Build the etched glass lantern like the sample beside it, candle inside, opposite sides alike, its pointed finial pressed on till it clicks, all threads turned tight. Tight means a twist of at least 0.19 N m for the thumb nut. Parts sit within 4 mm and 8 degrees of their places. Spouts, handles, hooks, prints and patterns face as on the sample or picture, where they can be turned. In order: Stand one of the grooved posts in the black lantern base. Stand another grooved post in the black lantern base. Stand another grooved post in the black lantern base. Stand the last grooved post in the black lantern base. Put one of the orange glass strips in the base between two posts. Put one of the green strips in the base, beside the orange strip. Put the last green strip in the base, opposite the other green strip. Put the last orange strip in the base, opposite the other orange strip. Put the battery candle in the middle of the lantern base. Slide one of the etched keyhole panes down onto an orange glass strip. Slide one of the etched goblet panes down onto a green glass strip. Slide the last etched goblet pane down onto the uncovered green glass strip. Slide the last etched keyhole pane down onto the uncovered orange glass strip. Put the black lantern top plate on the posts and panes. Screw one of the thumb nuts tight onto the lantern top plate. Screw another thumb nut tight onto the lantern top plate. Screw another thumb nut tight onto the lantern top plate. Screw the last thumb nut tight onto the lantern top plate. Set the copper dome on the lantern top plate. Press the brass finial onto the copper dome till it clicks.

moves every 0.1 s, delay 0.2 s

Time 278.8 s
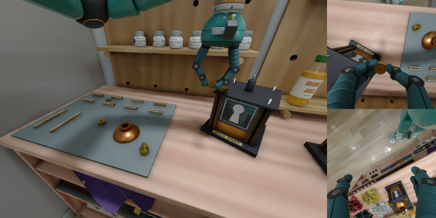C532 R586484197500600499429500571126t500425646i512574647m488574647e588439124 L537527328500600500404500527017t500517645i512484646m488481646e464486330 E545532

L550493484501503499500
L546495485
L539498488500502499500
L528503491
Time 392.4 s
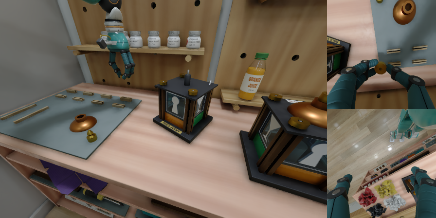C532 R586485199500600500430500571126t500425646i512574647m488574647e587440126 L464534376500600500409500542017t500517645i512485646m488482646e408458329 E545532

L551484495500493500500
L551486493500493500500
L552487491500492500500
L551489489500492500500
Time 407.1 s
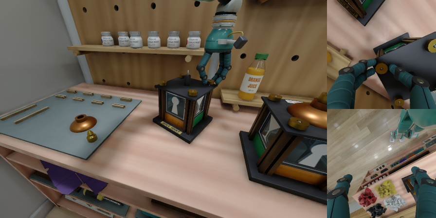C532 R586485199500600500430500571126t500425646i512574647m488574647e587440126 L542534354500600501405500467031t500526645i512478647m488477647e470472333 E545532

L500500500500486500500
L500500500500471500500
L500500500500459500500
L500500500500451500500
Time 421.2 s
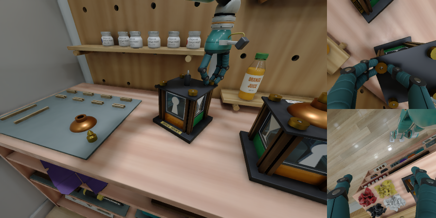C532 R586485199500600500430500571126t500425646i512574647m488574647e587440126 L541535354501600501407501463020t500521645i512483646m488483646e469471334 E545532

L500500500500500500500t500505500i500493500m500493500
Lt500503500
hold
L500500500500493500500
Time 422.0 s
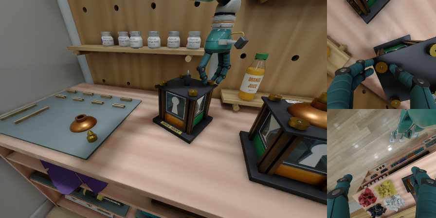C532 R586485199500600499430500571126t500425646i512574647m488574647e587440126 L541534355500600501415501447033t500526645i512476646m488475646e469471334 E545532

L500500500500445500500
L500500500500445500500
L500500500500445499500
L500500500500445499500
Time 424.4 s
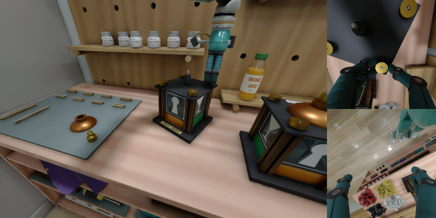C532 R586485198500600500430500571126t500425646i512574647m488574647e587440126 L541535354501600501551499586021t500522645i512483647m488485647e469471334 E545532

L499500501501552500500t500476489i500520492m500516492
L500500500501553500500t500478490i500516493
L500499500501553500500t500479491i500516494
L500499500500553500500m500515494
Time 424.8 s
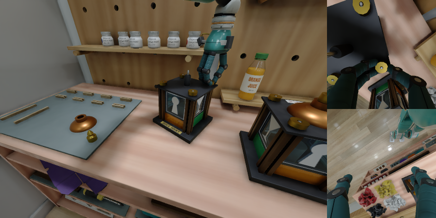C532 R586485199500600499430500571126t500425646i512574647m488574647e587440126 L541535354501600501596499529016t500519644i512485646m488486646e469471334 E545532

L500499501500553500500
L500499501500553500500
L500499500501553500500t500478490i500518493m500517493
L500499500501549500500t500475489i500520492m500519492
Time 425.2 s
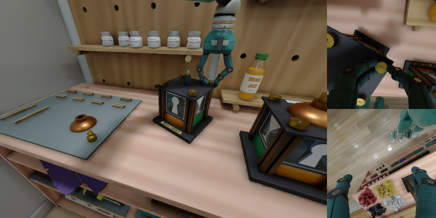C532 R586485198500600500430500571126t500425646i512574647m488574647e587440126 L541535354501600501588500453016t500519644i512485646m488486646e469472334 E545532

L500499500500542500500t500476489
L500499501500531500500t500480491i500517493m500515493
L501499500500515500500
Lt500479490i500518492m500516493
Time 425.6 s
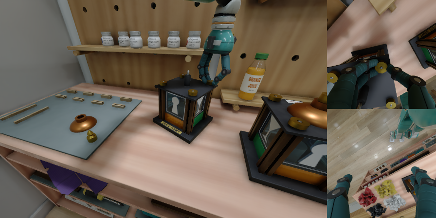C532 R586485198500600500430500571126t500425646i512574647m488574647e587440126 L541535354501600501541501409016t500518645i512485646m488486646e469472334 E545532

Lt500476488i500520491m500519491
Lt500473486i500522489m500521490
Lt500472485i500523489m500522489
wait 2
L501499500500508500500
L501500500500517500500
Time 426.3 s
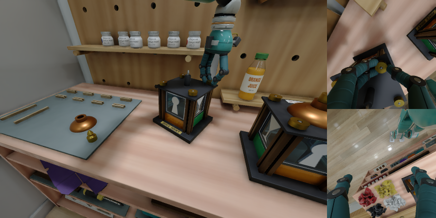C532 R586485198500600500430500571126t500425646i512574647m488574647e587440126 L541535354500600501534501406015t500518644i512485646m488486646e469472334 E545532

L501500500500525500500
L501500500500531500500
L501500500500540500500
L501500500500546500500
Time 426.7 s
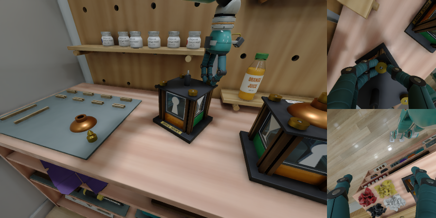C532 R586485198500600500430500571126t500425646i512574647m488574647e587440126 L541535354500600501507501400015t500518644i512485646m488487646e469472334 E545532

L501500500500543500500
L501500500500535500500
L501500500500522500500
hold
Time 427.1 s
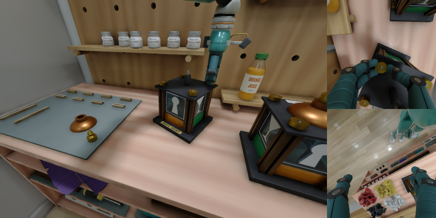C532 R586485199500600500430500571126t500425646i512574647m488574647e587440126 L541535354500600502450502413015t500518644i512485646m488487646e469472334 E545532

Li500525489m500520491
hold
hold
L502499499499500500500t500485494i500513495m500510496
Lt500501500i500501500m500501500
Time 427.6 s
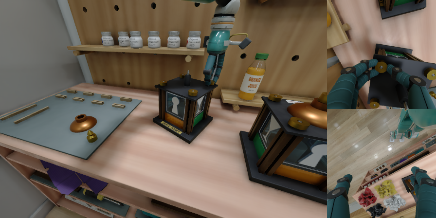C532 R586485199500600500430500571126t500425646i512574647m488574647e587440126 L541535355500600502440501420016t500519644i512484646m488487646e469472334 E545532

L502499499500499500500t500501500i500499500m500499500
L502499498500499499500t500502500i500497500m500497500
Lt500502500i500496500m500496500
L501500498500500500500t500507500i500491500m500488500
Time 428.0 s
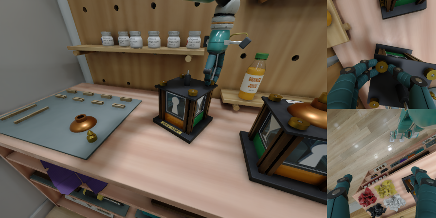C532 R586485198500600499430500571126t500425646i512574647m488574647e587440126 L541535355501600501442501419021t500522645i512482647m488485646e469472334 E545532

Lt500508500m500488500
Lt500504500m500490500
L500499500m500496500
L500493500
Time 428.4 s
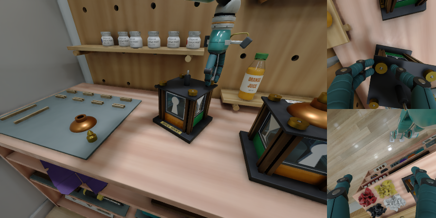C532 R586485199500600500430500571126t500425646i512574647m488574647e587440126 L541535354501600501442501419037t500529645i512475647m488475646e469472334 E545532

L499486500
L493474500500499500500
L484466499500498500500t500504500i500495500m500496500
L468471498500496500500t500505500i500494500m500495500
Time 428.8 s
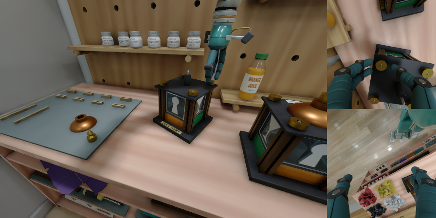C532 R586485198500600499430500571126t500425646i512574647m488574647e587440126 L540529354501600501442501418038t500529645i512473647m488472646e468468334 E545532

L454482497500494500500
L447490496499493500500
L446494496499494500500
L446498496499494501500e447488498
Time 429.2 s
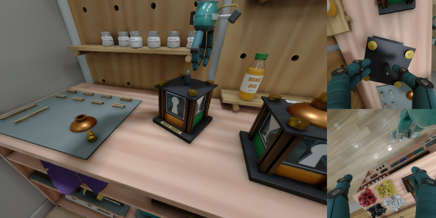C532 R586485199500600500430500571126t500425646i512574647m488574647e587440126 L526520353501600502448502415048t500533645i512468647m488468646e455464337 E545532

L446501496500493501500
L446504496500493501500
L446506496499493500500
L447510496499493500500
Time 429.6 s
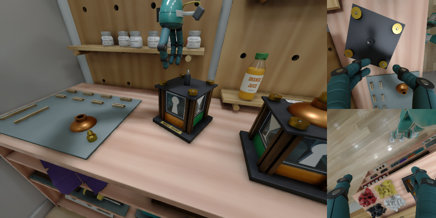C532 R586485199500600500430500571126t500425646i512574647m488574647e587440126 L500520351501600502457502410049t500533645i512468647m488468646e426458335 E545532

L447512496500494500500
L448515496500494500500
L449517496500494500500
L450520496499494501500
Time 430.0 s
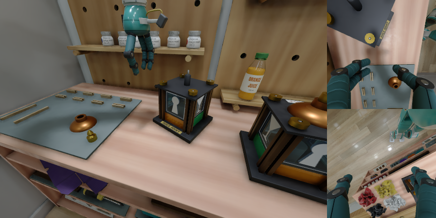C532 R586485198500600500430500571126t500425646i512574647m488574647e587440126 L477525350501600502466502406049t500533645i512468647m488468646e406453327 E545532

L451522497499494501500
L452524497500494500500
L453525497501494500500
L453527496500494500500
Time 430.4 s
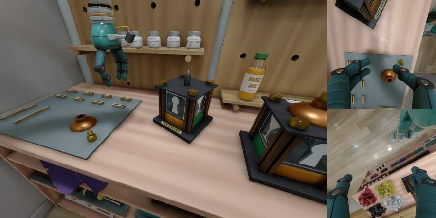C532 R586485199500600500430500571126t500425646i512574647m488574647e587440126 L456534348500600502475502403049t500533645i512468647m488468646e394447317 E545532

L454529496500494500500
L455531497500494500500
L456531497500495500500
L459529498500495500500
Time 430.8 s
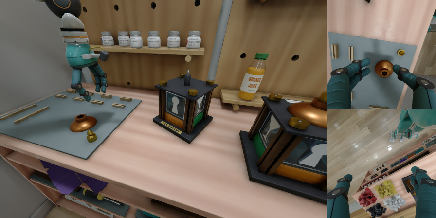C532 R586485199500600500430500571126t500425646i512574647m488574647e587440126 L436547347500600502483502401049t500533645i512468647m488468646e389442310 E545532

L464526498500496500500
L475521498500497500500
L487515498
L496507499
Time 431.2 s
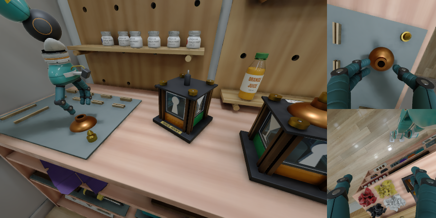C532 R586485199500600500430500571126t500425646i512574647m488574647e587440126 L421558346501600502489502401049t500533645i512468647m488468646e388442310 E545532

hold
hold
L500500500
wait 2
L501505501501499501500
L501510501
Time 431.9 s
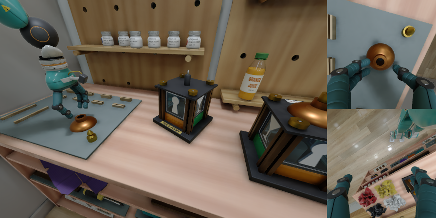C532 R586485199500600500430500571126t500425646i512574647m488574647e587440126 L420560346501600502489502401049t500533645i512468647m488468646e389443310 E545532

L500514501
L500516501
L500515500
L500511499
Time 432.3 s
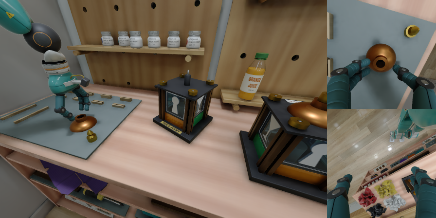C532 R586485199500600500430500571126t500425646i512574647m488574647e587440126 L420564346500600502490502401049t500533645i512468647m488468646e389445312 E545532

L500506500
hold
hold
Lt500496500i500504500m500504500
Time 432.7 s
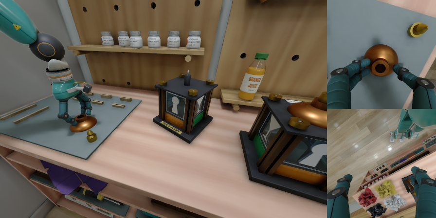C532 R586485198500600500430500571126t500425646i512574647m488574647e587440126 L420568346500600503490502401049t500533645i512468647m488468646e390449314 E545532

Li500505500m500505500
Lt500496500i500505500
Lt500496500i500505500m500505500
Lt500496500i500505500m500505500
Lt500496500i500505500
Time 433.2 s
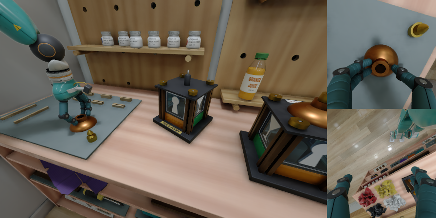C532 R586485199500600500430500571126t500425646i512574647m488574647e587440126 L420568346500600503490503401040t500529645i512472647m488472646e390449314 E545532

Lt500496500i500505500m500505500
Lt500496500i500505500m500505500
Lt500498500i500502500m500501500
Lt500492498i500506498m500505499
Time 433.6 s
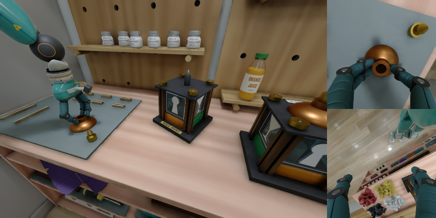C532 R586485198500600500430500571126t500425646i512574647m488574647e587440126 L420568346500600503490503401032t500526646i512477647m488477647e390449314 E545532

Lt500486495i500511496m500510497
Lt500484494i500512495m500512496
Lt500483494i500513496m500513496
Li500513496
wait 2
L500494500
L501486500
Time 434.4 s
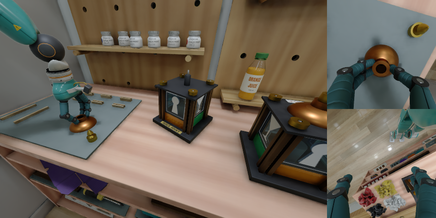C532 R586485199500600500430500571126t500425646i512574647m488574647e587440126 L420568346500600503490503401029t500524645i512478646m488478646e390449314 E545532

L506476501
L513468502
L524464502
L532464502
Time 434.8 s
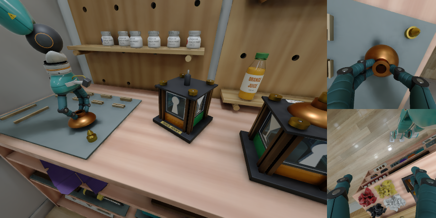C532 R586485198500600500430500571126t500425646i512574647m488574647e587440126 L423559346500600503490503401029t500524645i512478646m488478646e389444311 E545532

L537464503
L538464503
L539464503500499500500
L540466503
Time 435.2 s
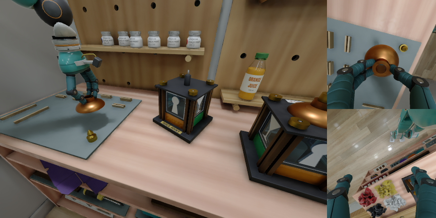C532 R586485199500600499430500571126t500425646i512574647m488574647e587440126 L437544347500600503490503401029t500524645i512478646m488478646e389441310 E545532

L541468504
L542470504
L544471504500499500500
L545473504e523513523
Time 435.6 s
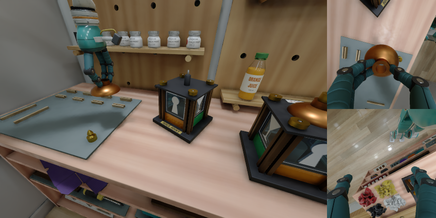C532 R586485199500600499430500571126t500425646i512574647m488574647e587440126 L455530349500600503491503400029t500524645i512478646m488478646e393445315 E545532

L546476504
L547477504
L548482503500499500500
L550484504
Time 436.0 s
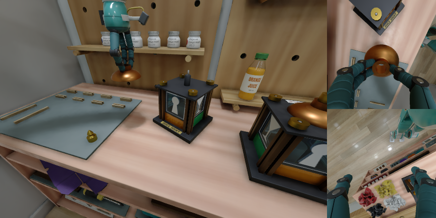C532 R586485198500600499430500571126t500425646i512574647m488574647e587440126 L474519350499600503492503400029t500524645i512478646m488478646e405451325 E545532

L550487504500499500500
L551490504500499499500
L552495504
L551498504
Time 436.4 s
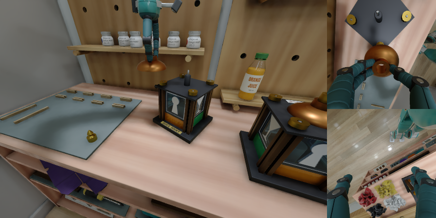C532 R586485199500600499430500571126t500425646i512574647m488574647e587440126 L496514352500600502494502400029t500524645i512478646m488478646e423456334 E545532

L548501503500499500500
L542502503
L529504502
L515505502
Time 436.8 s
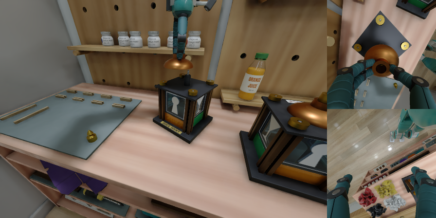C532 R586485199500600499430500571126t500425646i512574647m488574647e587440126 L517514353500600502495502400029t500524645i512478646m488478646e444460337 E545532

L505503501
hold
hold
hold
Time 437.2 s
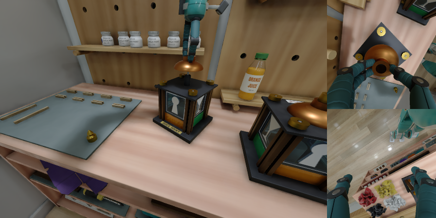C532 R586485199500600500430500571126t500425646i512574647m488574647e587440126 L521515354500600502495502400029t500524645i512478646m488478646e448461337 E545532

hold
L501503499
L501508499
L501511499500500501500
L500512500
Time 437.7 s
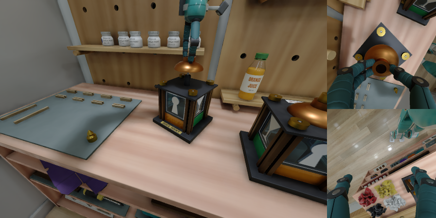C532 R586485198500600500430500571126t500425646i512574647m488574647e587440126 L521516354500600502495502400029t500524645i512478646m488478646e448462337 E545532

L499511500
L499509500e499501500
L500507500e499500500
L500507500e500501500
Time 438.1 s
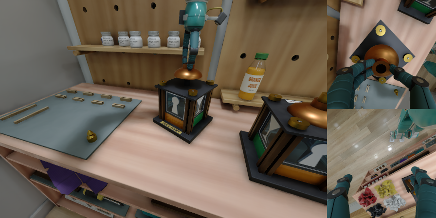C532 R586485199500600500430500571126t500425646i512574647m488574647e587440126 L521522353499600502495502400029t500524645i512478646m488478646e448464338 E545532

hold
hold
hold
L500504500
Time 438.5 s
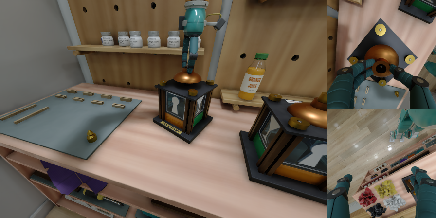C532 R586485199500600500430500571126t500425646i512574647m488574647e587440126 L521524353499600502495502400029t500524645i512478646m488478646e448464338 E545532

L500508500
L500511500
L500511500
L500509500
L500506500
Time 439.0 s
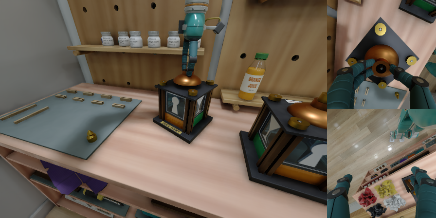C532 R586485199500600499430500571126t500425646i512574647m488574647e587440126 L521527354499600502495502400029t500524645i512478646m488478646e448466338 E545532

hold
hold
hold
L500500500t500492497i500506498m500507498
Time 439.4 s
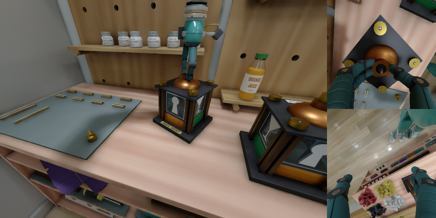C532 R586485199500600500430500571126t500425646i512574647m488574647e587440126 L521530354499600503495503400030t500525645i512478646m488477646e448467338 E545532

Lt500499500i500501500m500501500
Lt500501500i500498500m500498500
Lt500502500i500497500m500497500
Lt500503500i500496500m500496500
Lt500508500i500491500m500492500
Lt500507500
hold
Li500498500
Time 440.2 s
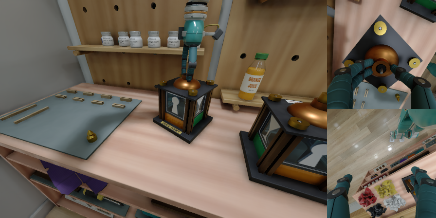C532 R586485199500600500430500571126t500425646i512574647m488574647e587440126 L521530354499600502495502400043t500531645i512471647m488471647e448467338 E545532

hold
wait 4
L500494500
L499487499t500496500i500504500m500504500
L493480497i500505500m500505500
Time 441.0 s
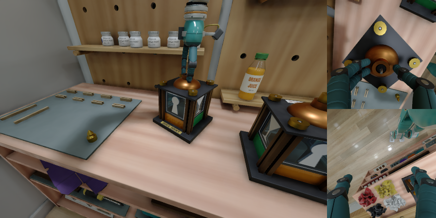C532 R586485199500600499430500571126t500425646i512574647m488574647e587440126 L521529354499600502495502400049t500534645i512468647m488468647e448467338 E545532

L484479494t500495500i500505500m500505500
L469488489501500500500t500495500i500505500m500505500
L456500485502501500500t500498500i500502500m500502500
L450508483t500493499i500506499m500506499
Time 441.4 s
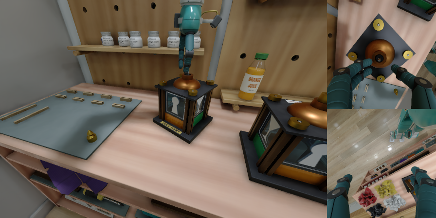C532 R586485198500600500430500571126t500425646i512574647m488574647e587440126 L514522351500600503495503400038t500529645i512473647m488473647e440462337 E545532

L450511482501501500500t500498500i500502500m500502500
L451514482501501500500t500492498i500506498m500506498
L451516482501501500500t500502500i500498500m500498500
L452519483501501500500t500503501
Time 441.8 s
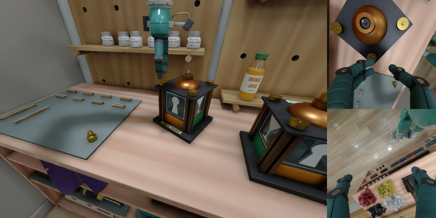C532 R586485198500600500430500571126t500425646i512574647m488574647e587440126 L493526343500600506493506400029t500524645i512477646m488477646e419459333 E545532

L453521483501501500500m500497501
L454524484501501500500
L455526484
L456528484501500500500
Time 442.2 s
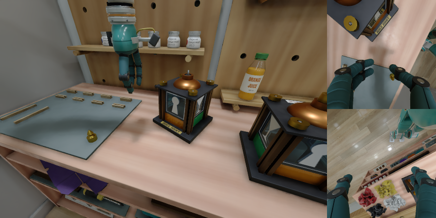C532 R586485199500600500430500571126t500425646i512574647m488574647e587440126 L472535336500600509492509401034t500526646i512475646m488475646e402453324 E545532

L458529485502501499500
L459531485
L460532485501501500500
L462531487
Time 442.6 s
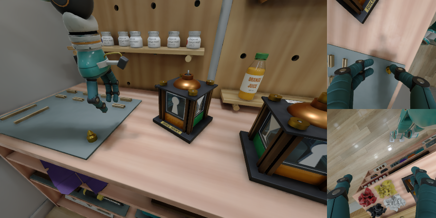C532 R586485198500600500430500571126t500425646i512574647m488574647e587440126 L454548330501599511491511401034t500526646i512475646m488475646e393447316 E545532

L467528488501500500500
L478521492501500500500
L488514496
L496508499
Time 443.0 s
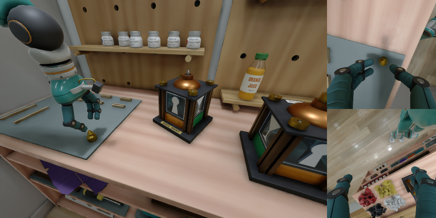C532 R586485198500600500430500571126t500425646i512574647m488574647e587440126 L440560325501599512490512401034t500526646i512475646m488475646e390446313 E545532

L499503500
hold
hold
L500505501501500500500
L500510501
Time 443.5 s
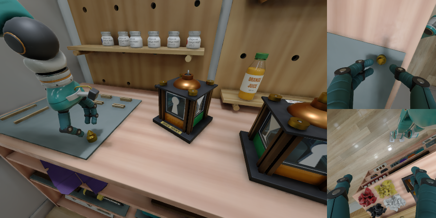C532 R586485198500600500430500571126t500425646i512574647m488574647e587440126 L439562325501599512490512401034t500526646i512475646m488475646e390447314 E545532

L500515501
L501517501501500500500
L501516500
L500512499
